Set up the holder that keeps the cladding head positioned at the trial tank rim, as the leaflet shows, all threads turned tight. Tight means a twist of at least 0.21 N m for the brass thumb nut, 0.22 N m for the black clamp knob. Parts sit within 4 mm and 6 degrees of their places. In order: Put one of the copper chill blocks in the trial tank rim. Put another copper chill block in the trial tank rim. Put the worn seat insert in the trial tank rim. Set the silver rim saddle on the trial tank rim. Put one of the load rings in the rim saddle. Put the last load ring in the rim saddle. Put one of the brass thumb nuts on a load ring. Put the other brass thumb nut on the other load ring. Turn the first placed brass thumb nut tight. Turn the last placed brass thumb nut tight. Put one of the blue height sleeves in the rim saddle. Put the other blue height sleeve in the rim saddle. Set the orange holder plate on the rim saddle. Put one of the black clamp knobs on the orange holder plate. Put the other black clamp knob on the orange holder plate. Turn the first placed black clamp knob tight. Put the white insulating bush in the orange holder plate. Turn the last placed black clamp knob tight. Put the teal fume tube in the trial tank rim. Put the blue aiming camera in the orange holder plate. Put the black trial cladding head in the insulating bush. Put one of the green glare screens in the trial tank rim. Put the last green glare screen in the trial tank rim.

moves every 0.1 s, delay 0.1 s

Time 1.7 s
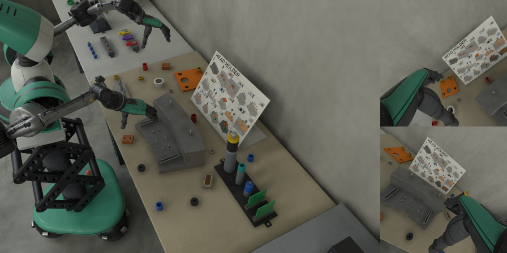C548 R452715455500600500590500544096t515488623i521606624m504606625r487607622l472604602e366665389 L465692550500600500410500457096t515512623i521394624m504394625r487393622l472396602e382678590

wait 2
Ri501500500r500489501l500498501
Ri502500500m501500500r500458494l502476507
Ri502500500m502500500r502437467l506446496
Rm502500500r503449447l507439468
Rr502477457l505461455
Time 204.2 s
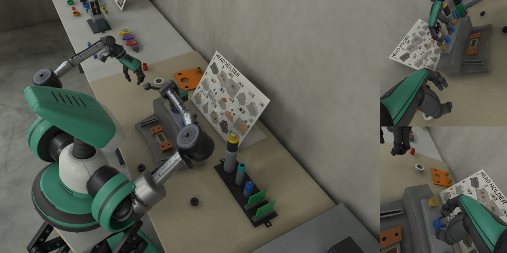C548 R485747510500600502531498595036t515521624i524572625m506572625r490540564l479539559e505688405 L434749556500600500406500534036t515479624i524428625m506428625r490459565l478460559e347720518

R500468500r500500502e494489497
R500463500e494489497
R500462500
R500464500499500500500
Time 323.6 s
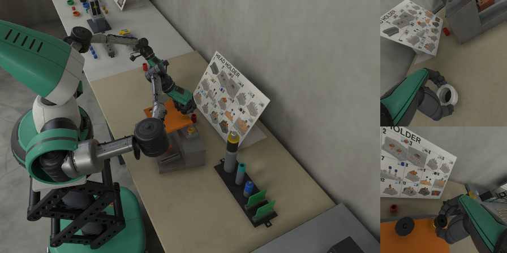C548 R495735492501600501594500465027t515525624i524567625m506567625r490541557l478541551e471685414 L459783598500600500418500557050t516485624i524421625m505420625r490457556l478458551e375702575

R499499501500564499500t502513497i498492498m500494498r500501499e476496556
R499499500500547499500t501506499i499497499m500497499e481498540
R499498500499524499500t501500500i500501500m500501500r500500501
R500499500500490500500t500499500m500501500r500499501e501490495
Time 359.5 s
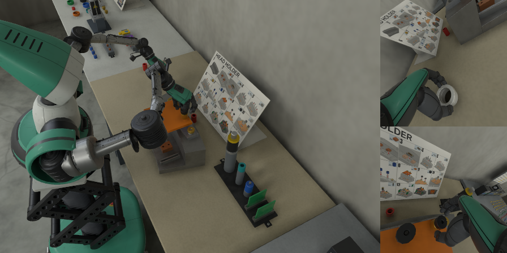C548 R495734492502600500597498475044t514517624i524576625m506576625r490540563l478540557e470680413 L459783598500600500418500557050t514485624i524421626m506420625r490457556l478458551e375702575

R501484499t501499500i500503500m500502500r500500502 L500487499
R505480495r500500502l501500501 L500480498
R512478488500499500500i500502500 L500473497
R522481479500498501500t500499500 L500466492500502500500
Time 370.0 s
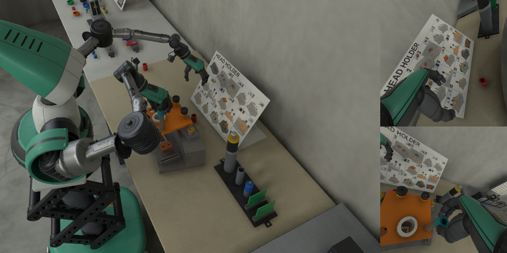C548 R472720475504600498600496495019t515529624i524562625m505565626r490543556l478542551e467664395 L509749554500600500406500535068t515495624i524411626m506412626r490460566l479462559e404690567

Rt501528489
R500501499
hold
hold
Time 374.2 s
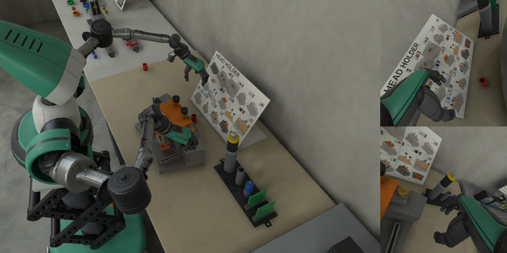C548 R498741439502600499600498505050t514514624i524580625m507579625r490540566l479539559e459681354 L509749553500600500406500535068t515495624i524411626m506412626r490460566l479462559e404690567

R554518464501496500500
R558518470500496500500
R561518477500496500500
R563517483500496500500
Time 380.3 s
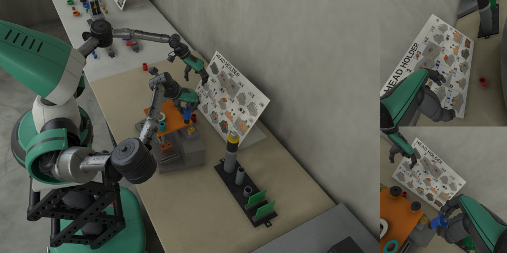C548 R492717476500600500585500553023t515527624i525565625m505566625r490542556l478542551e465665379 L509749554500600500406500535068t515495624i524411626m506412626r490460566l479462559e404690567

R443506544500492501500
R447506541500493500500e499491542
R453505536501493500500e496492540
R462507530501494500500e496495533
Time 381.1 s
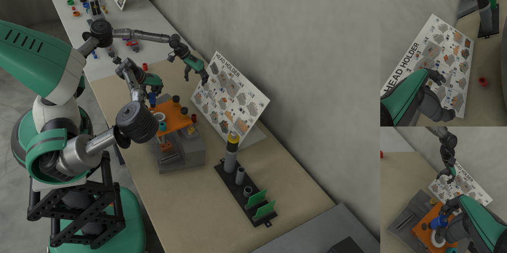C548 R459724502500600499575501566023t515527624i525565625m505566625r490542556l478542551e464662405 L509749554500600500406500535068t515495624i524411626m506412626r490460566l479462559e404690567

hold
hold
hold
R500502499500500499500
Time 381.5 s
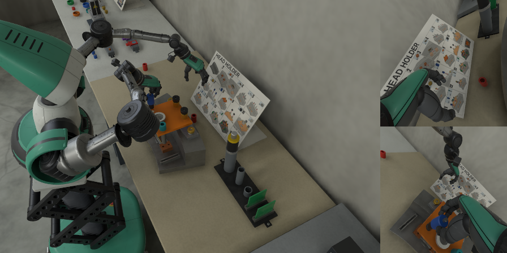C548 R459726503500600500575500566023t515527624i525565625m505566625r490542556l478542551e465663405 L509749554500600500406500535068t515495624i524411626m506412626r490460566l479462559e404690567

R499505498t502529489i497484494
R499507498500499498500
R499506498
R499505499
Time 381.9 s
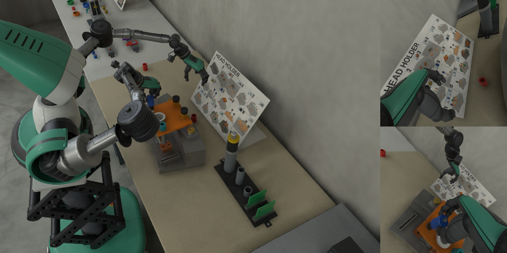C548 R459728502502600500574498567023t514527624i524565625m505566625r490542556l478542551e465663405 L509749554500600500406500535068t515495624i524411626m506412626r490460566l479462559e404690567

R499505499
R500504500t503530488m501484493
R500504500
R500504500
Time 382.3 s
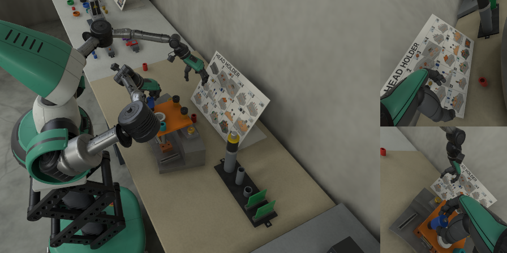C548 R458730502502600500574498567023t514527624i524564625m506566625r490542556l478542551e465664406 L509749554500600500406500535068t515495624i524411626m506412626r490460566l479462559e404690567

R500504499
R500502500
hold
hold
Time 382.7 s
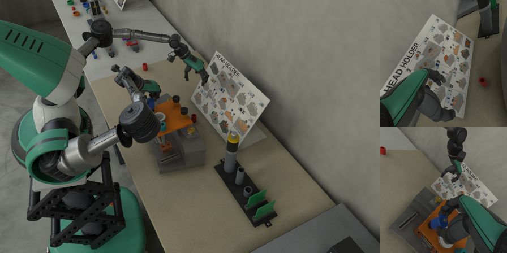C548 R458732502502600500574498567023t514527624i525564625m507566625r490542556l478542551e466664406 L509749554500600500406500535068t515495624i524411626m506412626r490460566l479462559e404690567

hold
R499503499
R499507499t504531489m498485494
R500511499
R500511500
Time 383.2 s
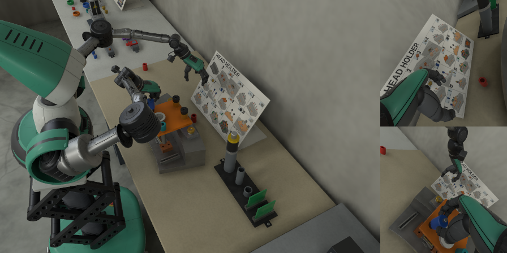C548 R458734502502600500574498567023t514527624i525564625m506566625r490542556l478542551e466665406 L509749554500600500406500535068t515495624i524411626m506412626r490460566l479462559e404690567

R500509500e500501503
R500507500t503524492i497488496m500488495
R500504500t501508498i499496499m500496499
R500503499t500499500i500501500m500501500
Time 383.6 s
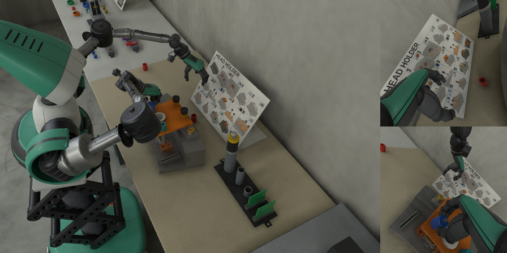C548 R458737502502600500574498567023t514527624i524565625m506566625r490542556l478542551e466666407 L509749554500600500406500535068t515495624i524411626m506412626r490460566l479462559e404690567

R500499500t500499500i501501500
R500498499t500499500i500502500m500502500
Rt500498500i500502500m500502500
R500498500t500495500i500505500m500506500r500499501l500499501
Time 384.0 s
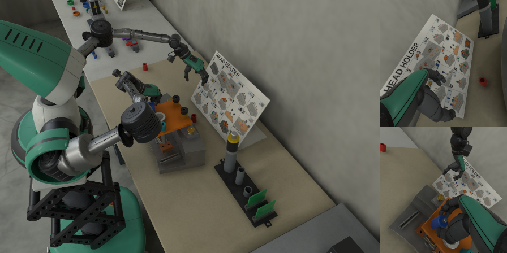C548 R458738502502600500574498567028t514524624i525567625m506568626r490542556l478542551e466666407 L509749554500600500406500535068t515495624i524411626m506412626r490460566l479462559e404690567

Rt500492500i500509500m500508500r500497503l501498503
Rt501494500i499507500m500506500r500498506l501498505
Rt501497500
Rr500500503
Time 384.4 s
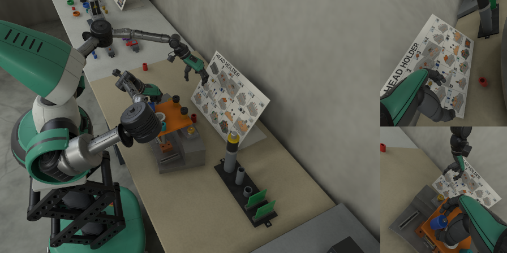C548 R459737502502600500574498567043t515517624i524575625m506576626r490540560l479539555e466666407 L509749554500600500406500535068t515495624i524411626m506412626r490460566l479462559e404690567

R500497499r500500502l500500502
R500494499t500501500r500500502
R500490500r500500502l500500502
R499487500r500500502l500500502
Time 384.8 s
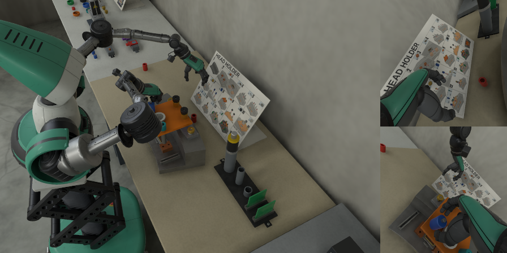C548 R459736502502600500574498567043t515517624i524576625m506576626r490540563l479539557e466665406 L509749554500600500406500535068t515495624i524411626m506412626r490460566l479462559e404690567

R499482500r500500502
R501479499t500497500i500503500m500503500
R509477496t500491500i500509500m500508500
R518479490500499500500t500489500i500511500m500511500e500495480
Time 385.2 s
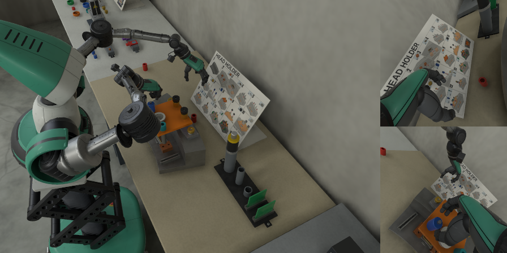C548 R459729502502600500574498567046t515517624i524577625m506578626r490540565l478539559e465663404 L509749554500600500406500535068t515495624i524411626m506412626r490460566l479462559e404690567

R530486483501497500500e503500470
R540493477500496500500e506507463
R550498472500496500500e507514461 L500499499
R556501469500496500500e505516460
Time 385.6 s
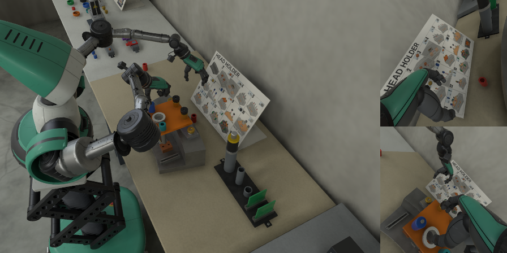C548 R472723495502600500571498570065t515507624i524587625m506587626r490540566l478539559e467665391 L509749554500600500406500535068t515495624i524411626m506412626r490460566l479462559e404690567

R559502467500496501500e503517461
R559500467500495500500e502518467
R559500467500495500500e501518471
R558501467500495500500e500516477
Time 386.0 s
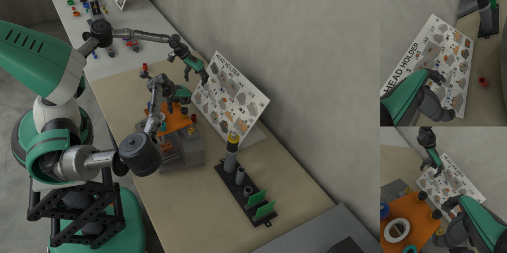C548 R495724482501600500567499575065t515507624i524587625m506587626r490540566l478539559e468672377 L509749553500600500406500535068t515495624i524411626m506412626r490460566l479462559e404690567

R558502467500495500500
R558501468500495500500
R558500469500496500500
R555501469499496499500
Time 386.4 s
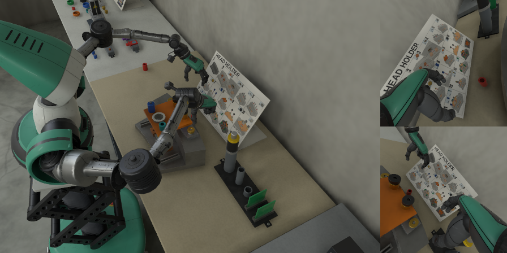C548 R518724468500600501561500579065t515507624i524587625m506587626r490540566l478539559e468679371 L509749553500600500406500535068t515495624i524411626m506412626r490460566l479462559e403690567

R549501472499496499500
R543500476500496499500e504507507
R535500480500497500500
R528500484500498499500
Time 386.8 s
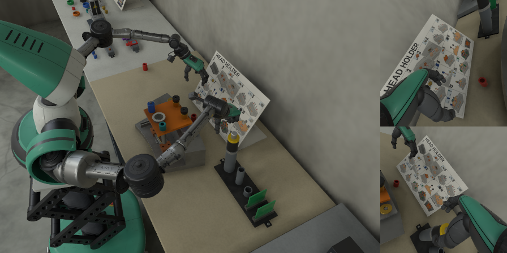C548 R537724457500600500557500582065t515507624i524587625m506587626r490540566l478539559e470683374 L509749553500600500406500535068t515495624i524411626m506412626r490460566l479462559e404690567

R520501488500498500500
R514500492
R507500496
R502500499
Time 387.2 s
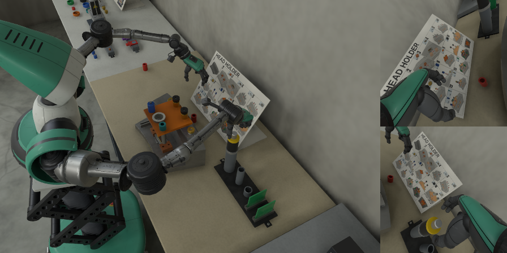C548 R545725453499600500555500584065t515507624i524587625m506587626r490540566l478539559e471685376 L509749553500600500406500535068t515495624i524411626m506412626r490460566l479462559e404690567

hold
hold
R499504500
R498510500
R496517500499500499500
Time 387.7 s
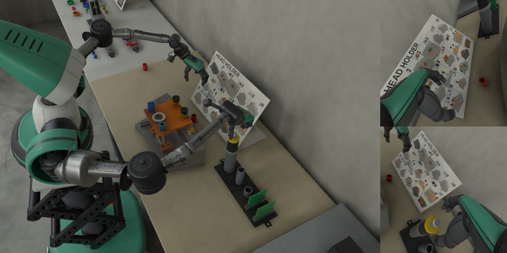C548 R545726453500600500555500583065t515507624i524587625m506587626r490540566l478539559e471686376 L509749553500600500406500535068t515495624i524411626m506412626r490460566l479462559e404690567

R496520500
R497524499
R499526499
R499524500e500507498
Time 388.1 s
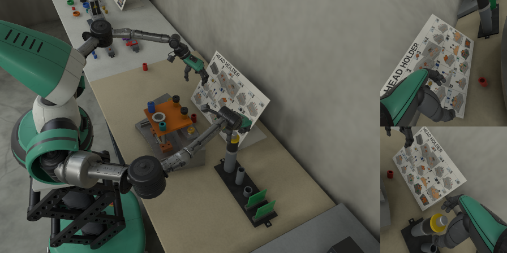C548 R544734453501600499555500583065t515507624i524587625m506587626r490540566l478539559e471689374 L509749553500600500406500535068t515495624i524411626m506412626r490460566l479462559e404690567

R500520500t500504500i500497500m500497500e500505499
R500513500t500506500i500495500m500495500
R499509500t500506500i500495500
R499504500t500505500i500495500m500495500
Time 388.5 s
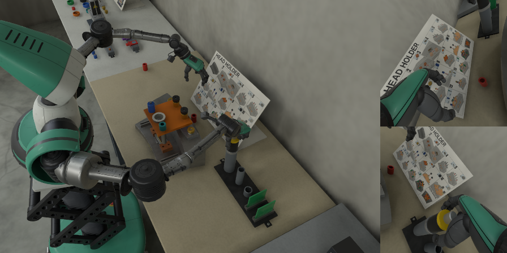C548 R544742453501600499555500584058t515511624i524583625m506584626r490540566l478539559e471691374 L509749553500600500406500535068t515495624i524411626m506412626r490460566l479462559e404690567

R500502499t500504500i500495500m500495500
Rt500504500i500495500m500495500
Rt500504500i500495500m500494500
Rt500504500i500495500m500494500
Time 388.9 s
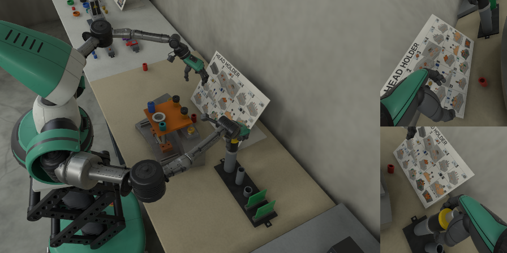C548 R544743453501600499555500583047t515516624i524577625m506578626r490540566l478539559e471692374 L509749553500600500406500535068t515495624i524411626m506412626r490460566l479462559e404690567

Rt500504500i500495500m501494500
Rt500504500i500501500m501499499
Rt500505500i500497500m500496499
Rt501519496i499490498m499490497r500501498l500500499
Rt502531490i498482496m499483494r500500497l501500497
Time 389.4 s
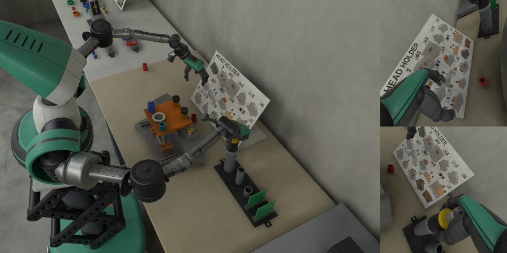C548 R544743453501600499555500583039t515520624i524575626m506574626r490540565l478539559e471692374 L509749553500600500406500535068t515495624i524411626m506412626r490460566l479462559e404690567

Rt503535488i498481495m500481493
R500497500t504535488i498480495m500479493r500500497
R500493500r500500497l501501498
R499486500l500501498
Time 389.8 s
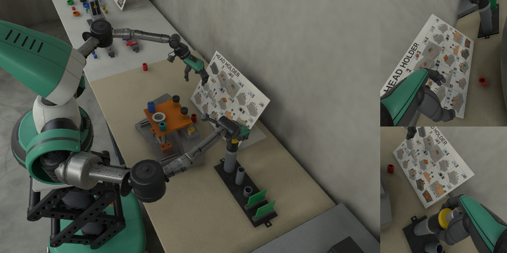C548 R544743452500600499555501584037t516521624i525573625m506573626r490540561l479539556e471691374 L509749553500600500406500535068t515495624i524411626m506412626r490460566l479462559e404690567

R499478500t503536487m499480493r500500497l500500498
R499468501m499481493l500500498
R499459501r500501497l500501498
R499451501e498482504
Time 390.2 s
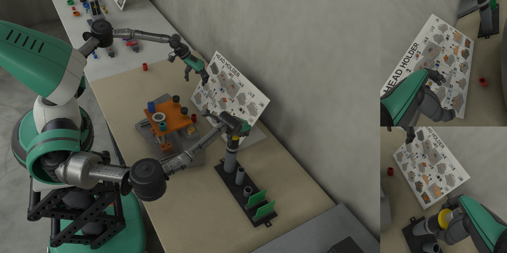C548 R544733453501600499555500583037t516521625i525573625m505573626r491540558l479540553e471688374 L509749553500600500406500535068t515495624i524411626m506412625r490460566l479462559e404690567

R499447500e498480506
R499445500r499501499l500501499e498478509
R499442500e499478511
R490446505500497500500e496478510
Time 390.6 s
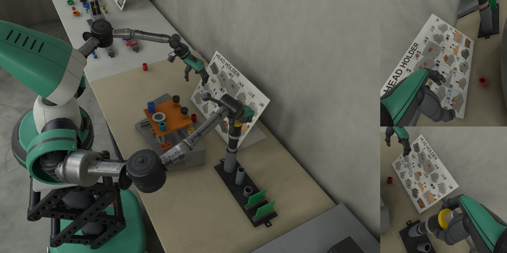C548 R544713452501600499555500583037t516521624i525573625m505573626r490542557l478542552e470680377 L509749553500600500406500535068t515495624i524411626m506412626r490460566l479462559e404690567

R474455512501492500500r500501499l500500499e496482503
R458468519500488500500e495486496
R448478523500485500500e495491492
R444485525500484500500e496495492
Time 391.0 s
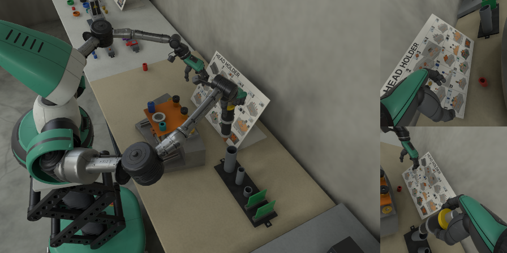C548 R530700459501600499542500591037t516521624i525573625m505573626r490542556l478542551e468675376 L509749553500600500406500535068t515495624i524411626m506412626r490460566l479462559e404690567

R444488525501484501500e497497494
R444489525500484501500e498496499
R444490525500484501500e498495501
R444489526500484500500e499494505
